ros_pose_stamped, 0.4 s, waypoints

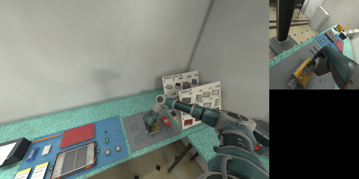R 417 -265 52, -2 2 -100, -29 96 2, 8, tips 14 31 124, 16 62 125, 7 45 63, -10 43 56, -22 42 51. Base. Camera 132 -39 652, 75 -29 -60, -37 -93 0
pose: {position: {x: 0.4175, y: -0.2653, z: 0.0524}, orientation: {x: 0.145, y: -0.989, z: -0.010, w: 0.008}}
gripper: {position: 0.0079}
thumb: {thumb_x: 0.0136, thumb_y: 0.0305, thumb_z: 0.1239}
index: {index_x: 0.0162, index_y: 0.0622, index_z: 0.1247}
middle: {middle_x: 0.0068, middle_y: 0.0447, middle_z: 0.0628}
ring: {ring_x: -0.0101, ring_y: 0.0431, ring_z: 0.0558}
little: {little_x: -0.0219, little_y: 0.0417, little_z: 0.0510}
base: {forward: 0.0000, left: 0.0000, turn_left: 0.000}

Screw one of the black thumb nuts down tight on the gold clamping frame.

pose: {position: {x: 0.4211, y: -0.2628, z: 0.0529}, orientation: {x: 0.126, y: -0.992, z: -0.012, w: 0.003}}
gripper: {position: 0.0000}
thumb: {thumb_x: 0.0213, thumb_y: 0.0583, thumb_z: 0.1125}
index: {index_x: 0.0201, index_y: 0.0376, index_z: 0.1137}
middle: {middle_x: 0.0068, middle_y: 0.0445, middle_z: 0.0630}
ring: {ring_x: -0.0104, ring_y: 0.0425, ring_z: 0.0560}
little: {little_x: -0.0213, little_y: 0.0410, little_z: 0.0512}
base: {forward: 0.0000, left: -0.0001, turn_left: -0.001}
